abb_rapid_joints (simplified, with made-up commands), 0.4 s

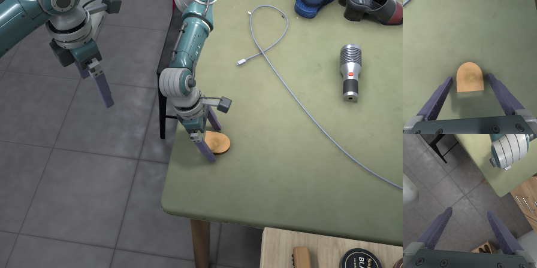R joints 92 16 -72 102 -84 106 -5, 294 -27 962, 0 2 -100, 100 3 0, 80. L joints 54 24 -76 79 37 -84 -81, 415 171 715, 26 24 -94, 70 -72 1, 80. Torso joints 484. Camera 805 -139 1569, -43 30 -85, 59 81 -1
T_ROB_R: MoveAbsJ [91.9,15.8,-72.0,101.8,-84.4,106.4,-4.7], v10, fine, tool0;
T_ROB_R: g_MoveTo 80.0;
T_ROB_L: MoveAbsJ [53.6,24.3,-75.6,78.7,37.5,-84.5,-80.8], v10, fine, tool0;
T_ROB_L: g_MoveTo 80.0;
Set_torso [484.1];

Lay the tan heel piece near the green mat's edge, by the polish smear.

T_ROB_L: MoveAbsJ [53.6,24.3,-75.6,78.8,37.5,-84.5,-80.8], v10, fine, tool0;
T_ROB_L: g_MoveTo 38.7;
